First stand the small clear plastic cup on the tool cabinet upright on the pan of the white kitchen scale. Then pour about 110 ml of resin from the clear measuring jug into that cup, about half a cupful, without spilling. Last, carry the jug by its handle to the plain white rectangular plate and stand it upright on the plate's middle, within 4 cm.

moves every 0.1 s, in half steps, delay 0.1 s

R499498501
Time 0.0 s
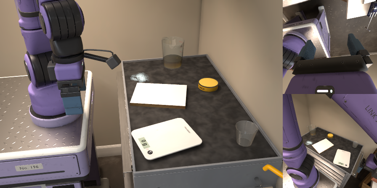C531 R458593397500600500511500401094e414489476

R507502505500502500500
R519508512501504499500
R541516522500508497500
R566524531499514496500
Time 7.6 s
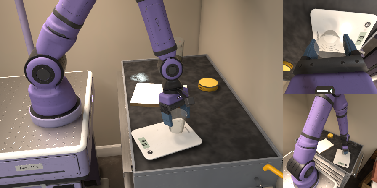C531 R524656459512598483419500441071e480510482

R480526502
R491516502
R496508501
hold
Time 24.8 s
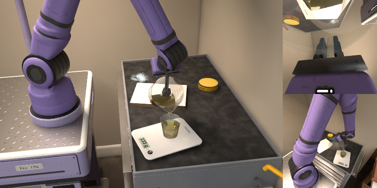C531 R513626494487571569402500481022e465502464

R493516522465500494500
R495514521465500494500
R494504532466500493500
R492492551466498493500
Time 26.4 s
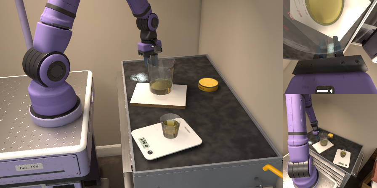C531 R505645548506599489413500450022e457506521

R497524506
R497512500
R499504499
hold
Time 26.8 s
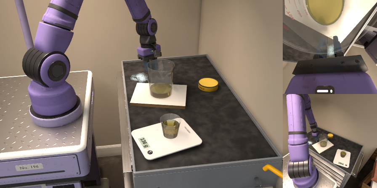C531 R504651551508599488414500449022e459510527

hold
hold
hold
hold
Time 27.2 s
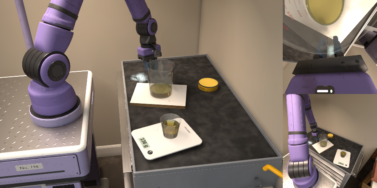C531 R505651551508599488414500449022e459510527

R499506499500500500540
hold
hold
hold
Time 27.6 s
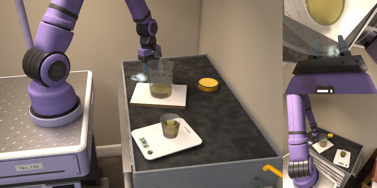C531 R505652551507599487414500449056e459511528

hold
hold
R497492500
R497484500
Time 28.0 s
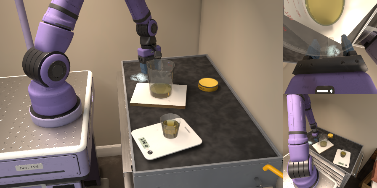C531 R505652551507599488414500449062e460511528

R496466501
R496446504
R494426505
R494418505
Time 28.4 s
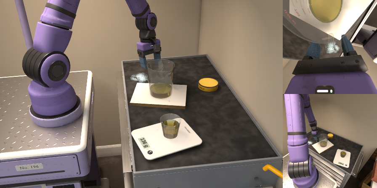C531 R504643551508599488414500449062e456507524

R494414505
R494416505
R496428504
R496448501
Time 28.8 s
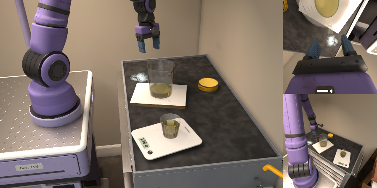C531 R503625553508599488414500449062e446499514

R497470500
R497486500
hold
hold
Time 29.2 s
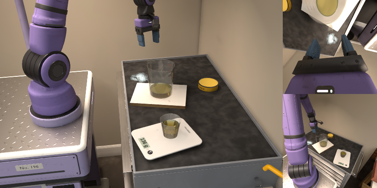C531 R503620553507599488414500449062e442497510

hold
hold
R499498499
hold
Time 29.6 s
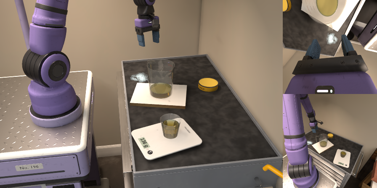C531 R503620553507599488414500449062e442497510

R499500499
hold
hold
hold
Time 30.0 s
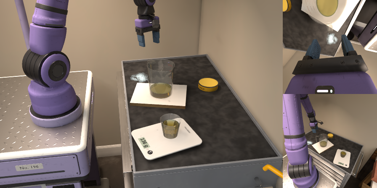C531 R503620553507599488414500449062e443497510

hold
hold
hold
hold
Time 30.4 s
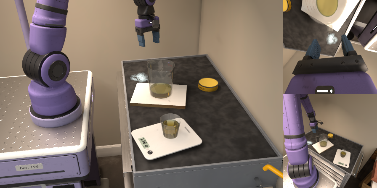C531 R503620553507599488414500449062e443497510

hold
hold
hold
hold
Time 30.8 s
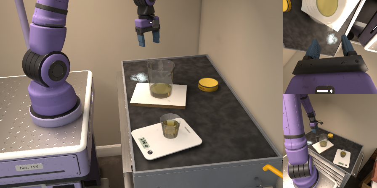C531 R503620553507599488414500449062e443497510

hold
hold
hold
hold
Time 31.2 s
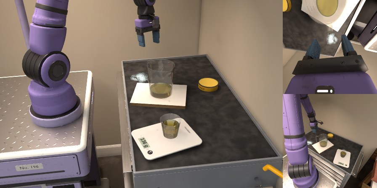C531 R503620553507599488414500449062e443497510

done
